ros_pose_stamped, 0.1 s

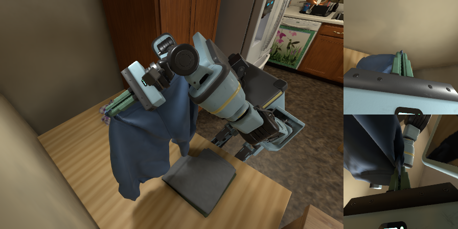R 439 25 1346, 13 99 3, -96 12 24, 3. L 718 148 1363, 88 -9 -46, 20 -82 53, 3. Base. Camera 723 497 1644, -31 -65 -69, -89 45 -2
right_pose: {position: {x: 0.4392, y: 0.0253, z: 1.3460}, orientation: {x: -0.393, y: 0.575, z: 0.535, w: 0.479}}
right_gripper: {position: 0.0032}
left_pose: {position: {x: 0.7180, y: 0.1483, z: 1.3632}, orientation: {x: 0.824, y: 0.232, z: 0.482, w: 0.188}}
left_gripper: {position: 0.0027}
base: {forward: 0.0000, left: 0.0000, turn_left: 0.000}

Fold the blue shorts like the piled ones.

right_pose: {position: {x: 0.4389, y: 0.0238, z: 1.3464}, orientation: {x: -0.393, y: 0.574, z: 0.534, w: 0.481}}
right_gripper: {position: 0.0004}
left_pose: {position: {x: 0.7182, y: 0.1486, z: 1.3632}, orientation: {x: 0.823, y: 0.233, z: 0.483, w: 0.189}}
left_gripper: {position: 0.0000}
base: {forward: 0.0001, left: -0.0002, turn_left: 0.000}
